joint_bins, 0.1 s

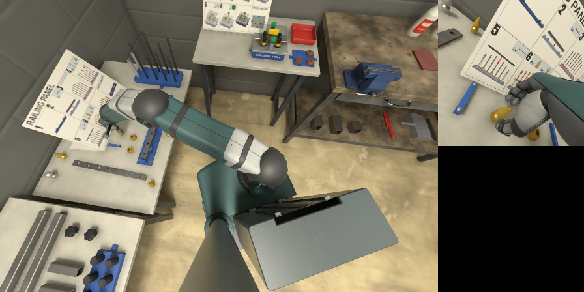R joints -50 68 62 13 0, 521 572 51, -1 0 -100, 64 76 -1, 39, tips 15 20 124, 24 74 125, 6 74 125. Torso joints 648. Base. Camera -6 158 814, 35 -10 -93, -28 -96 0

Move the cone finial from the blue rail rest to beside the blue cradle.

128 132 125 127 128 86 128 129 128 128 126 128 128 126 128 128 128 128 128
